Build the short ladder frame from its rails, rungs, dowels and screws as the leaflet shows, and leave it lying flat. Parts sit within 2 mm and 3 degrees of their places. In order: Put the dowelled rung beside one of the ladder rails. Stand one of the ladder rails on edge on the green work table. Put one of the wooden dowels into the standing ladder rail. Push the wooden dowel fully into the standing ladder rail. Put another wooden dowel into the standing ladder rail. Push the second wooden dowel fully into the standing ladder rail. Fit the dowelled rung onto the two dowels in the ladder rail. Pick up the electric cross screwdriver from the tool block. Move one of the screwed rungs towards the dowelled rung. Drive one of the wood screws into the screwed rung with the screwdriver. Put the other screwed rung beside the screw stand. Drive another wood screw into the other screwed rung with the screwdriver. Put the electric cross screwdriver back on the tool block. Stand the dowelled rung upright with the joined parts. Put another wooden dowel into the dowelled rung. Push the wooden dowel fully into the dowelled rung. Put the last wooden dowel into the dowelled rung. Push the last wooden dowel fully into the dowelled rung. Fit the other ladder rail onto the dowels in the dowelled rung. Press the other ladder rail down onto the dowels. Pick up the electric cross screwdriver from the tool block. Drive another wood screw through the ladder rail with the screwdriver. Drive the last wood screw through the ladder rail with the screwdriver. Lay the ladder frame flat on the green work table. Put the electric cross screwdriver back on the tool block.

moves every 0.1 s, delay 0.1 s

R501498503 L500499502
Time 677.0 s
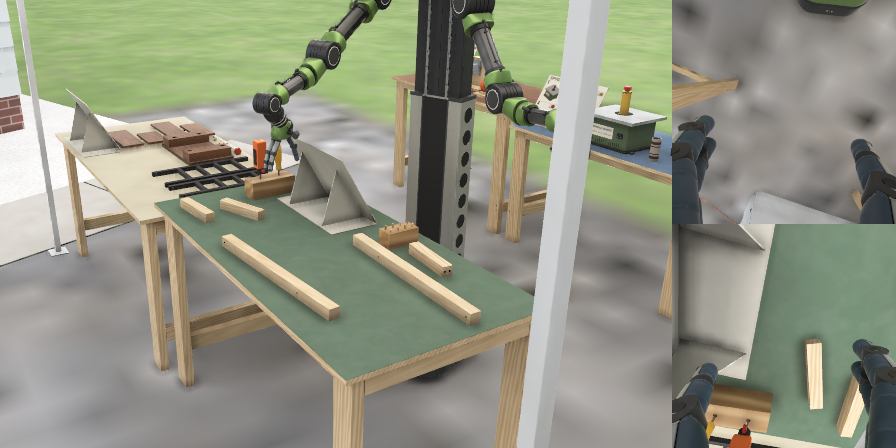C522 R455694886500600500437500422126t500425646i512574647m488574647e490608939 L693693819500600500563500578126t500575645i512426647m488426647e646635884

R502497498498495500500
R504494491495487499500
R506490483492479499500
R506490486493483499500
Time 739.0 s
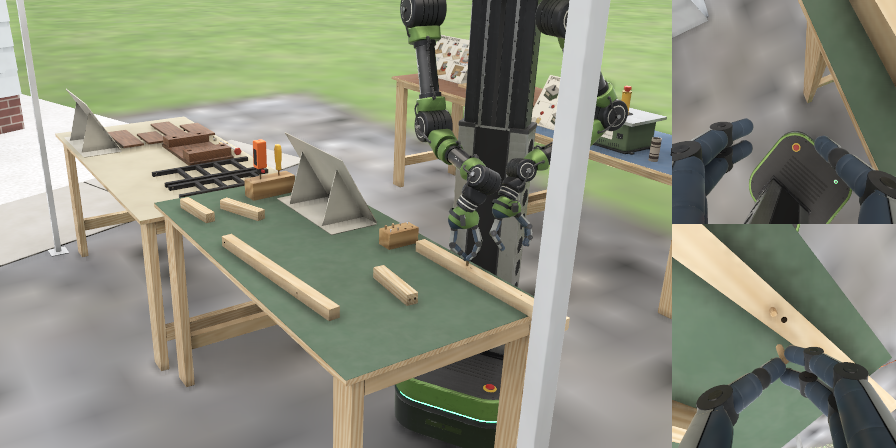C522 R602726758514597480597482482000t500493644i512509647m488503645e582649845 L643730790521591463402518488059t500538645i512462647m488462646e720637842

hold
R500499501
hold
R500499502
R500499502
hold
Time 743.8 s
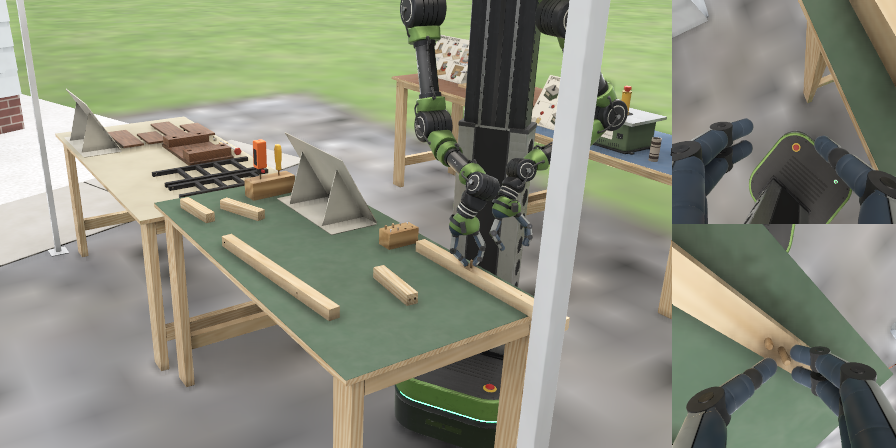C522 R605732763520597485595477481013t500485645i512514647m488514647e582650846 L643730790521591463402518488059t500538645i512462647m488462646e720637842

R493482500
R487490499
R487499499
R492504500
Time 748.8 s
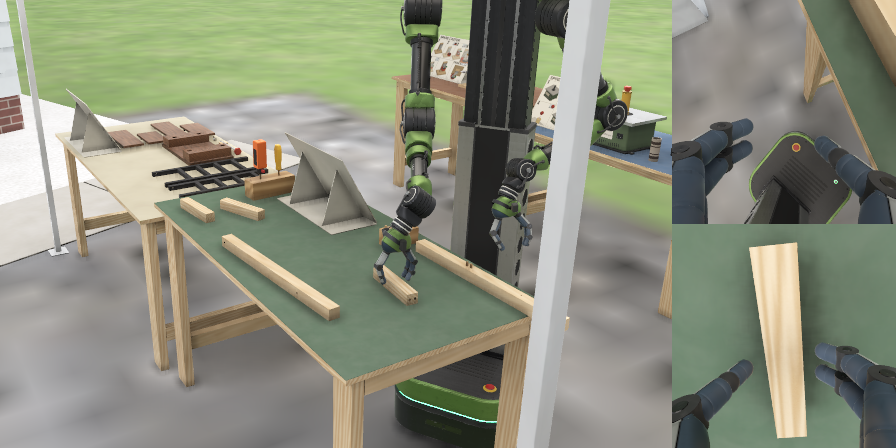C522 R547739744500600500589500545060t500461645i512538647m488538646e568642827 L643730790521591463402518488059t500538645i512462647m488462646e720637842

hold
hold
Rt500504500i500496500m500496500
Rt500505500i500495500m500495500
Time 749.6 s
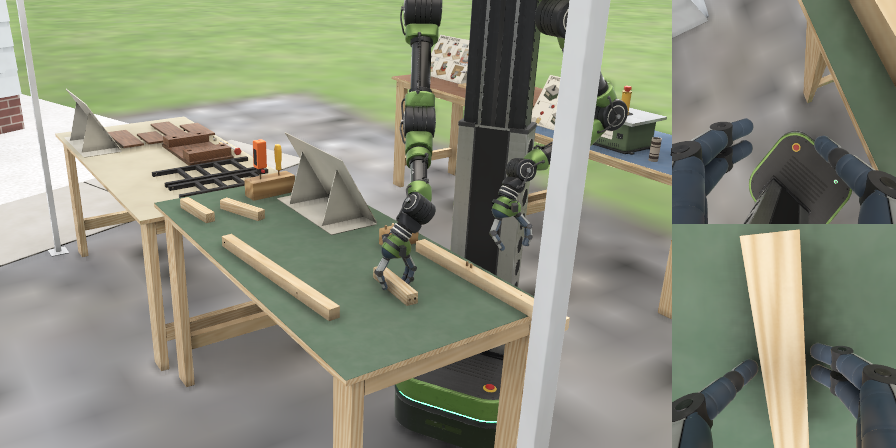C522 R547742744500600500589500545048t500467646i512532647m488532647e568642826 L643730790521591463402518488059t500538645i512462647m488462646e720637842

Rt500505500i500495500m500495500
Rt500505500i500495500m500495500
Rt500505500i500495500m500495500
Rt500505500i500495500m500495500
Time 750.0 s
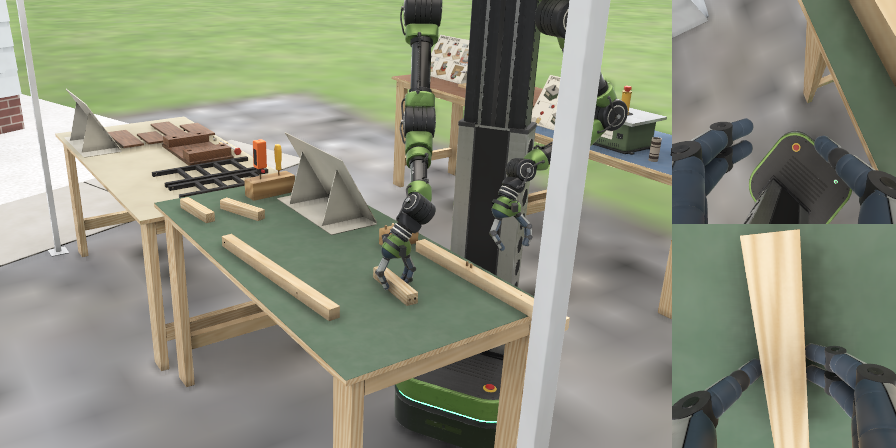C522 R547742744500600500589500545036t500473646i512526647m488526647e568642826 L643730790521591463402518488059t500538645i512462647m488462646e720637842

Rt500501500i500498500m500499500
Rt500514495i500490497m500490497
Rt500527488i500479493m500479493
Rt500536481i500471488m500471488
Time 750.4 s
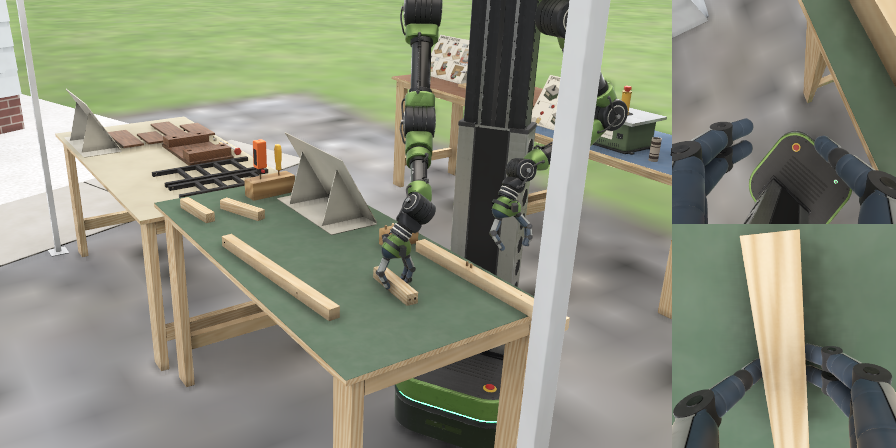C522 R547742744500600500589500545031t500477645i512524647m488524647e568642826 L643730790521591463402518488059t500538645i512462647m488462646e720637842

Rt500534482i500471488m500471488
Ri500470487m500470487
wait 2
R500488500
R500477500
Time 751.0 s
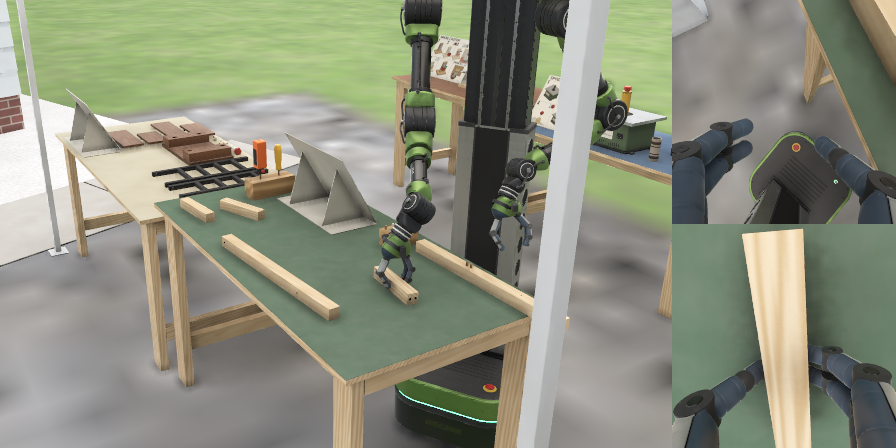C522 R547742744500600500589500545029t500478644i512524646m488524646e568642827 L643730790521591463402518488059t500538645i512462647m488462646e720637842

R500469501
R500469502
R500477502
hold
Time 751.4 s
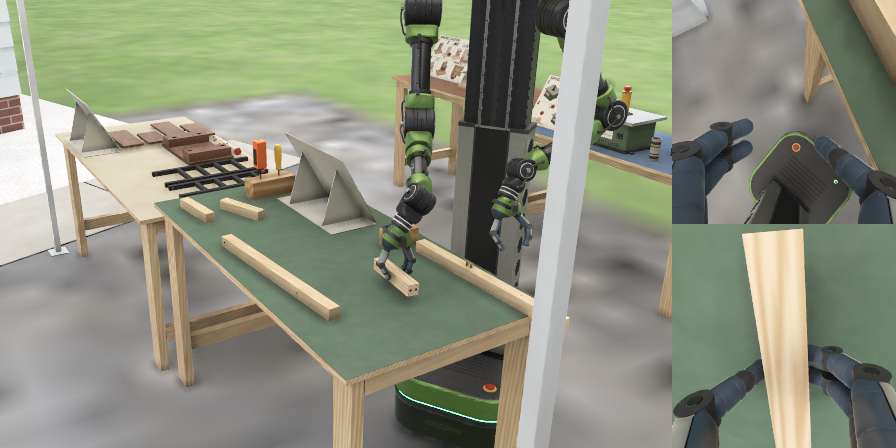C522 R547732744500600500589500545029t500478644i512524646m488524646e569645833 L643730790521591463402518488059t500538645i512462647m488462646e720637842

hold
hold
hold
hold
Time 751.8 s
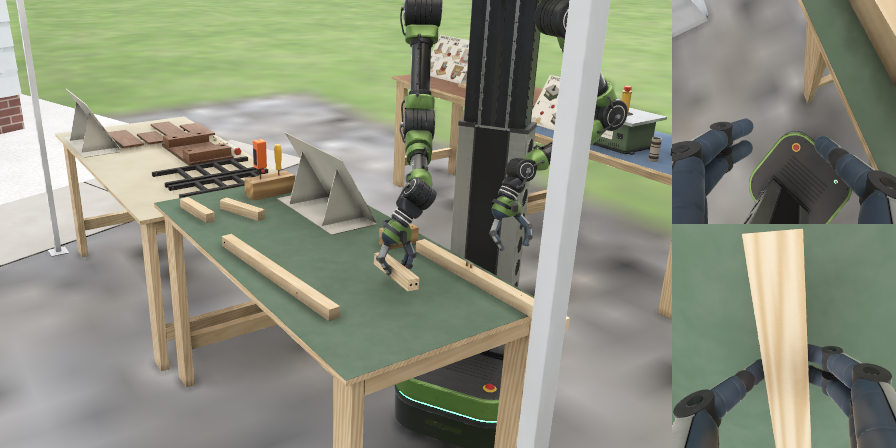C522 R547731744500600500589500545029t500478644i512524646m488524646e569645833 L643730790521591463402518488059t500538645i512462647m488462646e720637842

R500495497498500500500
R499490492496499500500
R499487488494499499500
R498487488494499499500
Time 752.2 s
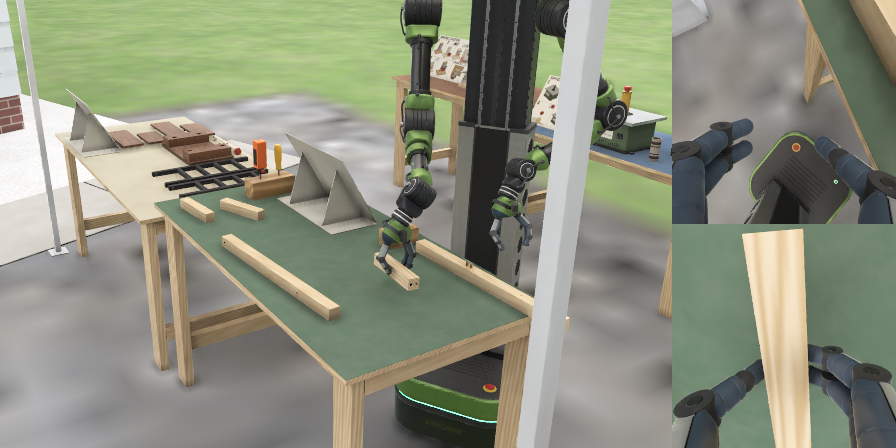C522 R547729742500600497589501545029t500478644i512524646m488524646e569645833 L643730790521591463402518488059t500538645i512462647m488462646e720637842

R499491493
R499494497497500500500t500532484m500469487
hold
hold
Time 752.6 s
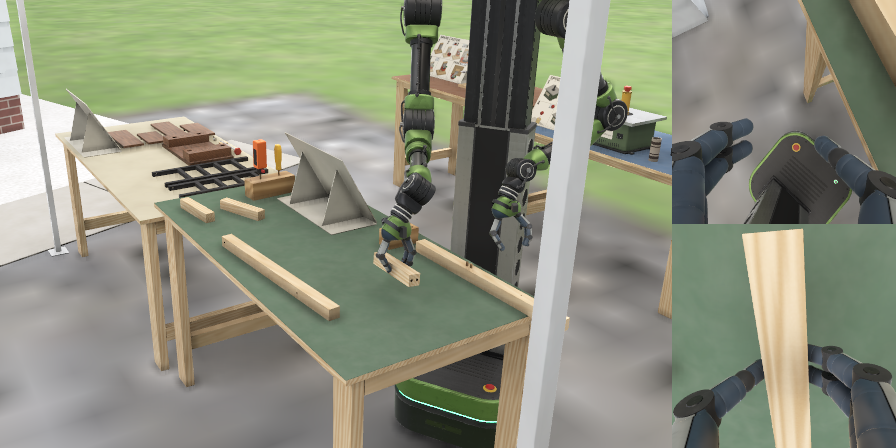C522 R547726739501600492589503545029t500478644i512524646m488524646e569646834 L643730790521591463402518488059t500538645i512462647m488462646e720637842

hold
B499502499
B497509495
B495520489
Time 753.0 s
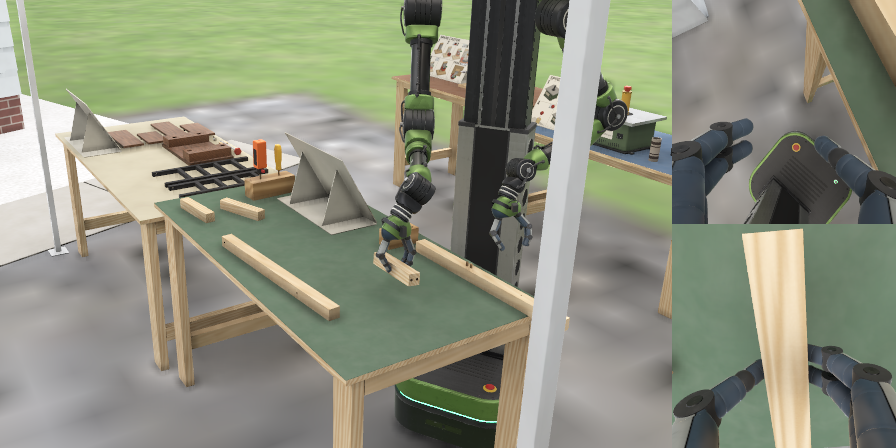C522 R547726739501600492589503545029t500478644i512524646m488524646e570646834 L644730790521591463402518488059t500538645i512462647m488462646e721637841

B492531484
B489541479
B487549475
B486556471
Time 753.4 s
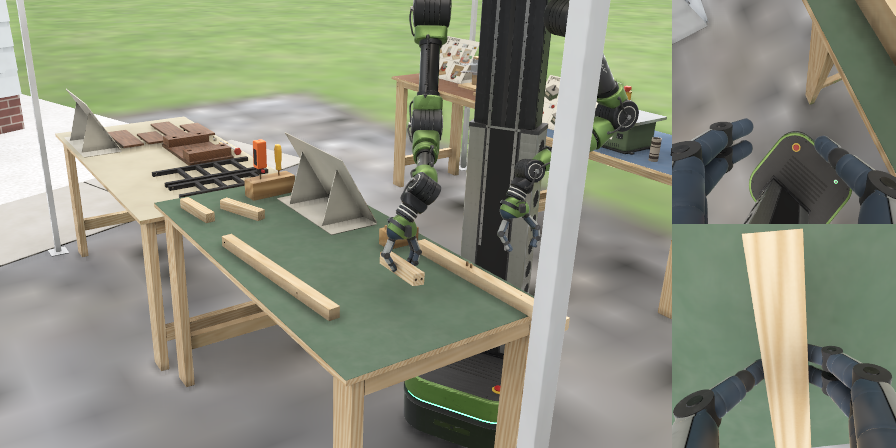C522 R554726741501600492591503541029t500478644i512524646m488524646e584646834 L653730786519590462402518493059t500538645i512462647m488462646e735637832

B485560469
B484562467
B485562467
B485561467
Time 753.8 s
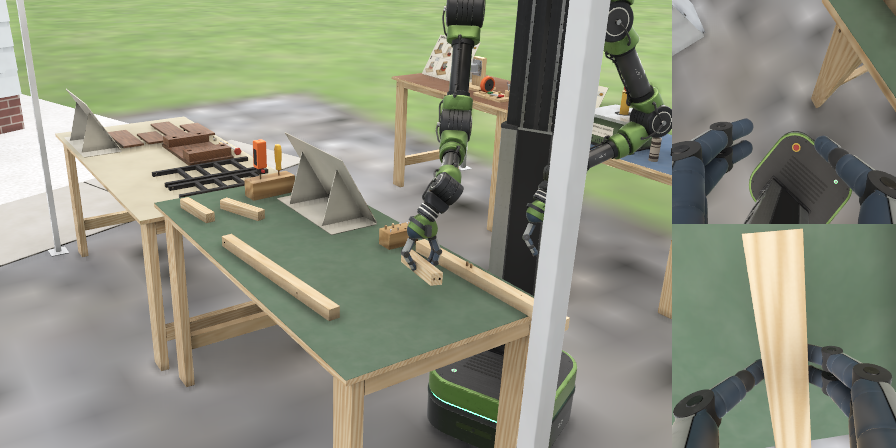C522 R569726741500600492595503532029t500478644i512524646m488524646e607646832 L672730777515591461402518502059t500538645i512462647m488462646e757637816

B485558469
B486553472
B488547476
B490538480
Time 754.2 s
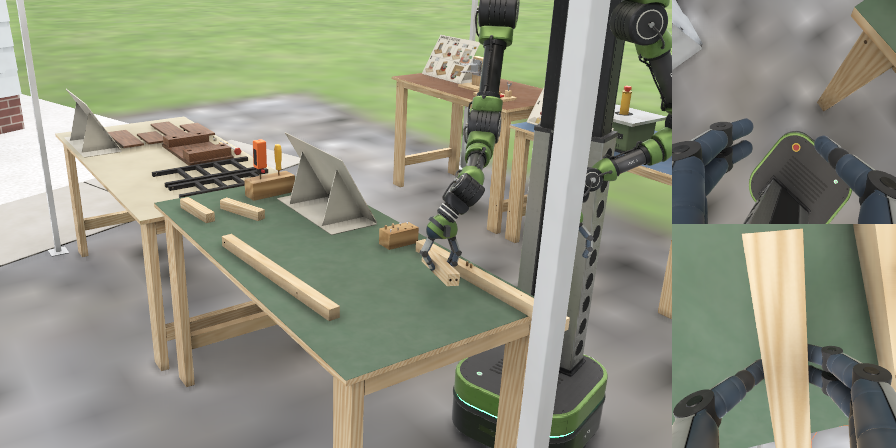C522 R582726741499600492597503524029t500478644i512524646m488524646e627646828 L688730768512591460402517511059t500538645i512462647m488462646e775637800

B493528485
B496517491
B498508496
B501508495
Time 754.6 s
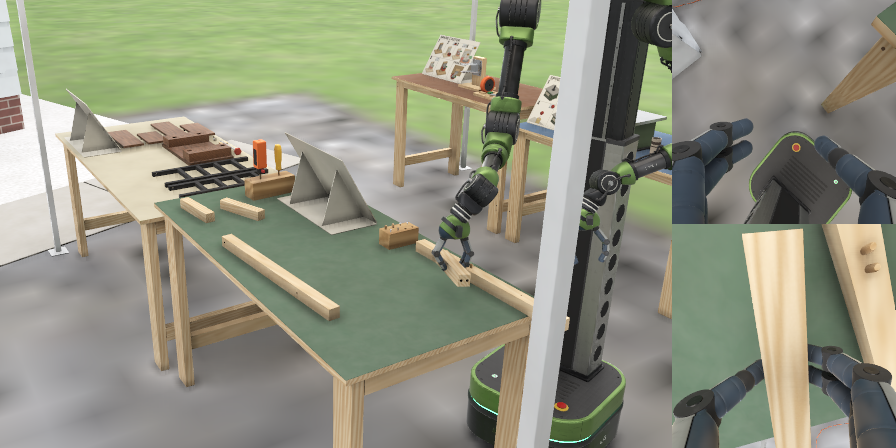C522 R588726740498600492598503520029t500478644i512524646m488524646e634646826 L695730763510591459403517515059t500538645i512462647m488462646e781637793

B504516489
B506529481
L504501497500500500500 B508540475
Rt500531485i500469486m500469486 B511549469
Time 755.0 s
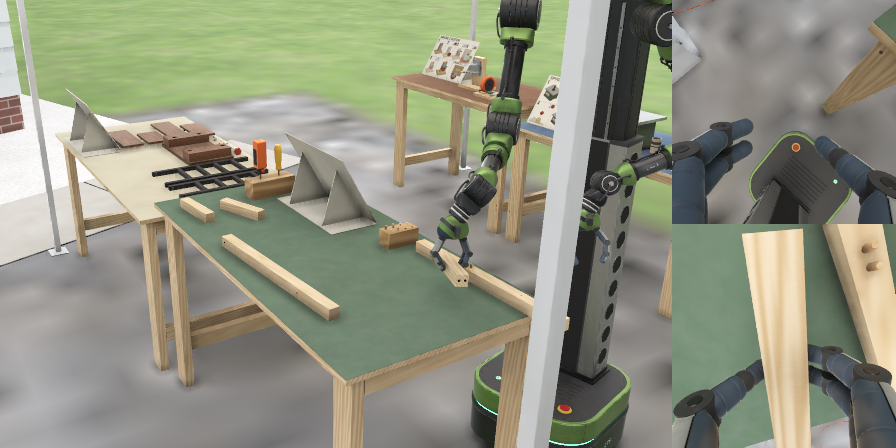C522 R587726739499600492599503516029t500478644i512524646m488524646e639646820 L695729758509590458403518518059t500538645i512462647m488462646e785637781

B512555465
B513559463
B513560462
B514557463
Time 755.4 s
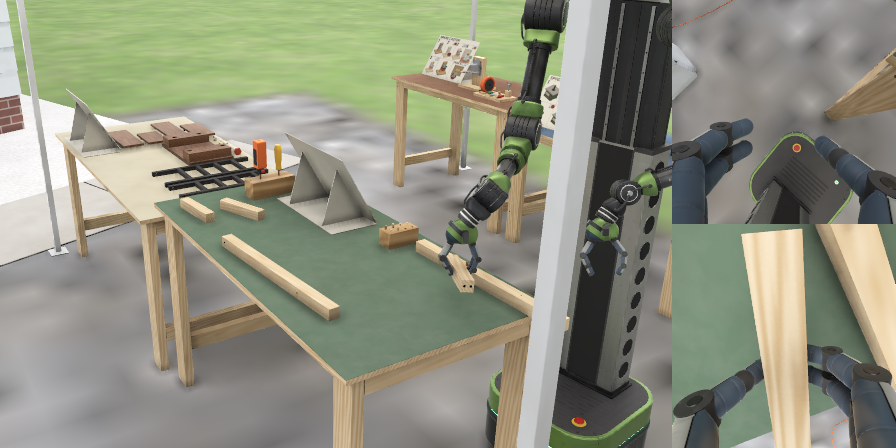C522 R592726730497600492600503506029t500478644i512524646m488524646e651646806 L701730737505590458406518528059t500538645i512462647m488462646e792637751

B512553465
B511546470
B508538475
B506527482
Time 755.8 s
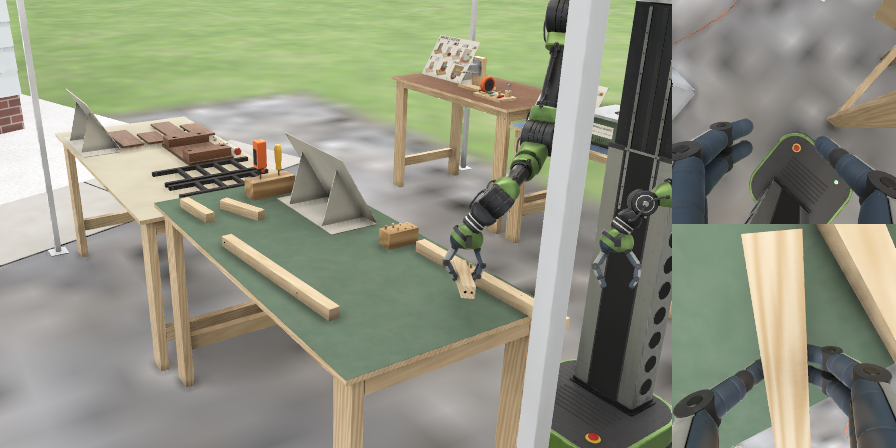C522 R594726722497600493600503497029t500478644i512524646m488524646e659646794 L703730719501591458409518537059t500538645i512462647m488462646e795637726

B503516490
hold
hold
hold
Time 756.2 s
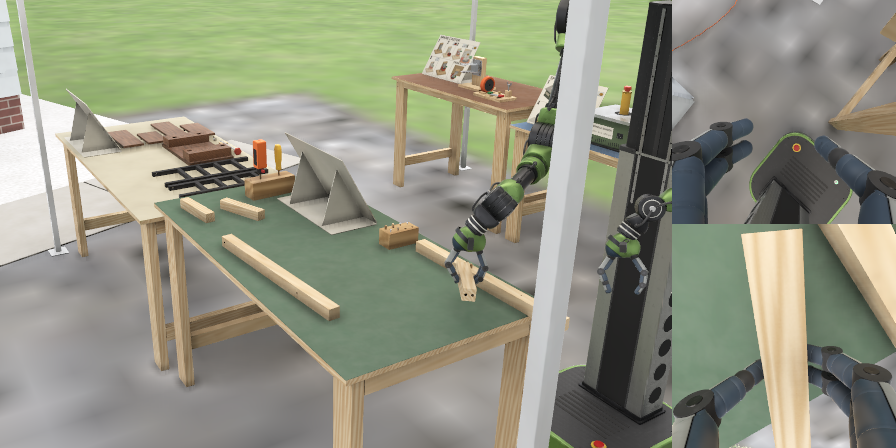C522 R594726720496600493600503494029t500478644i512524646m488524646e661646792 L703730715500591458410518539059t500538645i512462647m488462646e795637721

hold
hold
hold
hold
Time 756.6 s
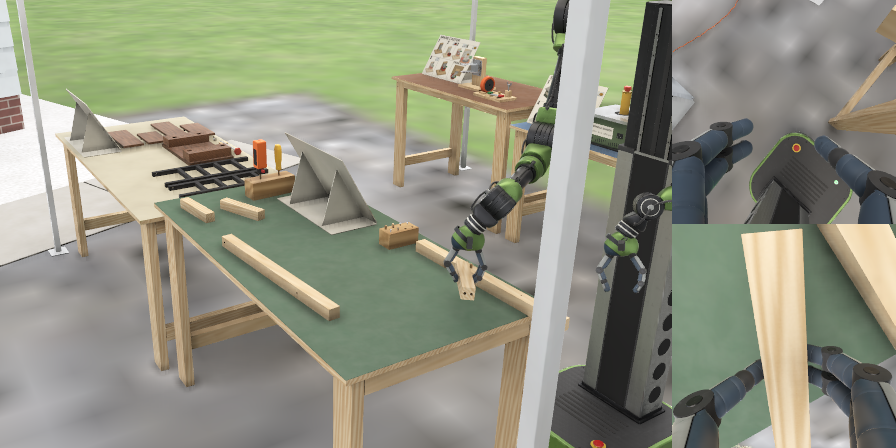C522 R594726721497600493600503494029t500478644i512524646m488524646e661646792 L703730716500590457410518539059t500538645i512462647m488462646e795637722

hold
hold
hold
R499498502496505497500
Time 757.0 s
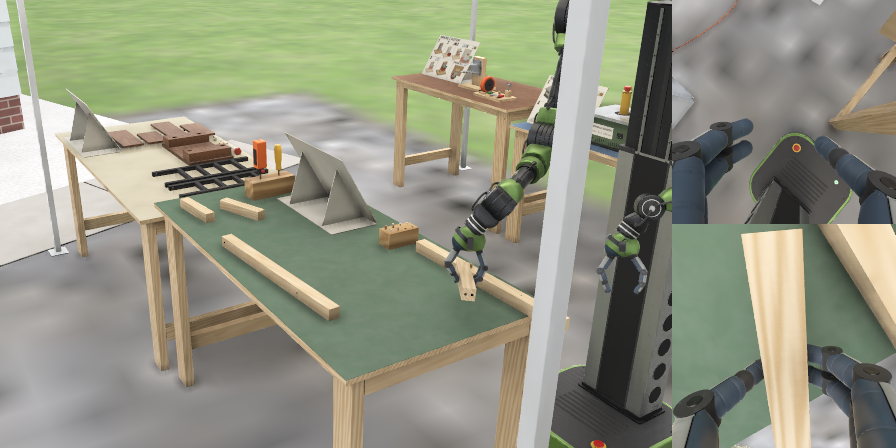C522 R594726721497600493600503494029t500478644i512524646m488524646e661646791 L703730715500590457410518539059t500538645i512462647m488462646e795637721

R497497501492511494500
R496496501486518490500
R495495501483523487500
R496495501480525485500
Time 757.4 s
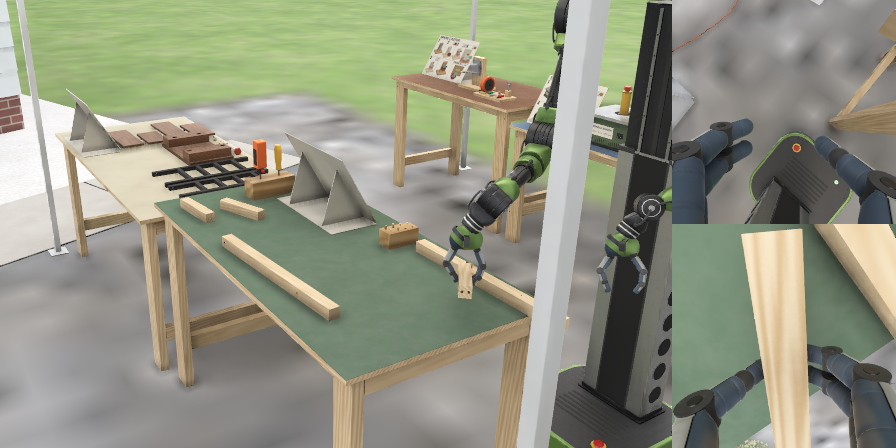C522 R593725720504598479597491477029t500478644i512524646m488524646e660646793 L703730715500590457410518539059t500538645i512462647m488462646e795637721

R497495501479526484500
R498496501479527484500
R499496500479527484500
R500495500479526484500
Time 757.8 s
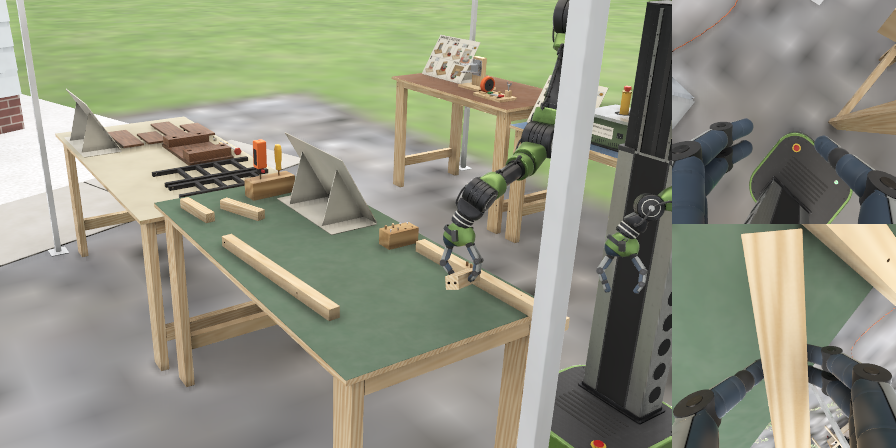C522 R592724720511589457584468456029t500478644i512524646m488524646e658647797 L703730715500590457410518539059t500538645i512462647m488462646e795637721

R501494501479526484500
R502494503479526483500
R503494503479526483500
R504494505479525482500
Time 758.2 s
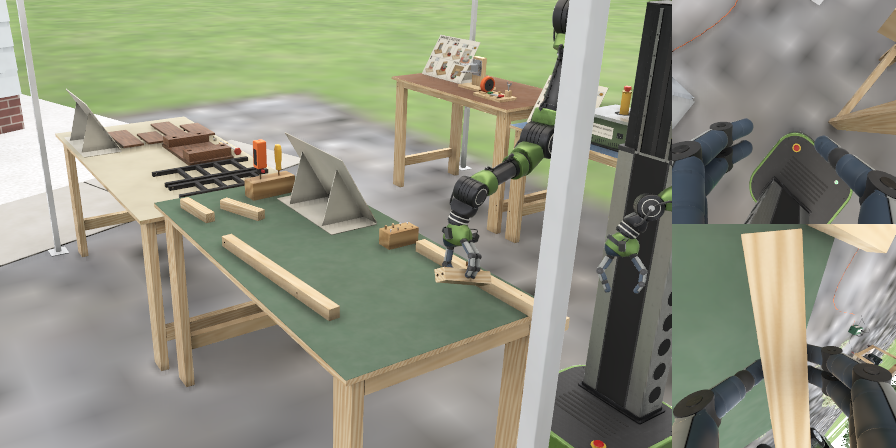C522 R592722719510573433558441444029t500478644i512524646m488524646e660649803 L703730715500590457410518539059t500538645i512462647m488462646e795637721

R505494506479525482500
R505493507479525481500
R506492508479524481500
R506491510480524480500
